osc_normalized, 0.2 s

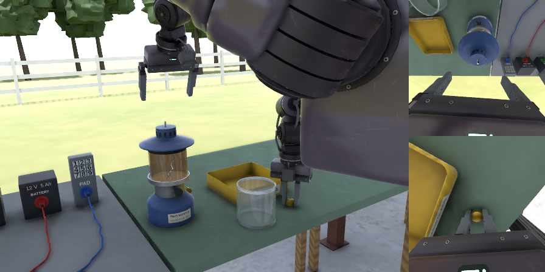R 327 -311 16, -1 0 -100, -98 -20 0, 24. L 545 -47 356, 42 -24 -88, 49 87 0, 110. Base. Camera -54 536 452, 62 -75 -25, -78 -63 -4

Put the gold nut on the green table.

[0.000, 0.000, 0.000, 0.000, 0.000, 0.000, 0.78, 0.004, 0.002, -0.048, 0.000, 0.000, 0.000, -0.42, 0.000, 0.000, 0.000]
